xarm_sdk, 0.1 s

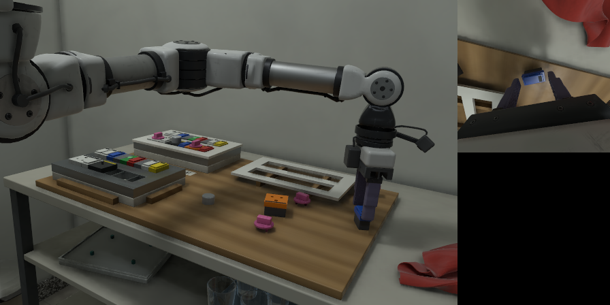R 756 -289 55, 0 1 -100, -80 -60 0, 57. Base. Camera 70 -532 339, 73 62 -27, 66 -75 5
arm.set_servo_cartesian([755.7, -288.6, 55.4, -179.9, 0.3, -53.3])
arm.set_gripper_position(438)
base.move(0.0, 0.0, 0.0)

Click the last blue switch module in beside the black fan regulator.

arm.set_servo_cartesian([755.9, -288.6, 51.6, -179.9, 0.3, -53.3])
arm.set_gripper_position(128)
base.move(0.2, 0.0, 0.0)
